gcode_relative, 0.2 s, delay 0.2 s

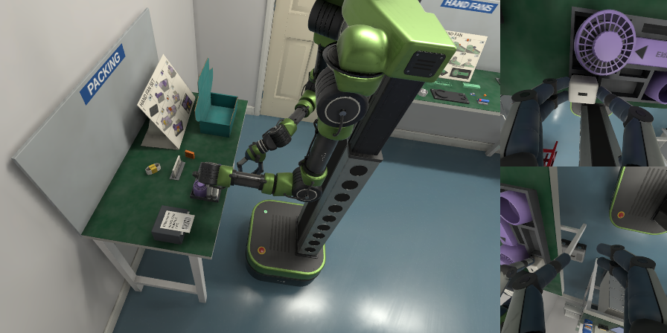R 292 45 66, 21 27 -94, -94 -20 -27, 39, tips 0 -28 145, 12 27 146, -12 27 147. L 424 152 47, 2 -1 -100, 0 -100 1, 35, tips 0 26 145, 12 -27 146, -12 -27 146. Base. Camera 266 826 1083, 2 -63 -78, -99 -12 8

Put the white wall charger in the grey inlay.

T1 G91 G1 X0.0 Y0.0 Z0.0 A0.0 B0.0 C0.0 S38.2
T2 G91 G1 X-0.6 Y-0.2 Z-3.8 A0.0 B0.0 C0.0 S21.0
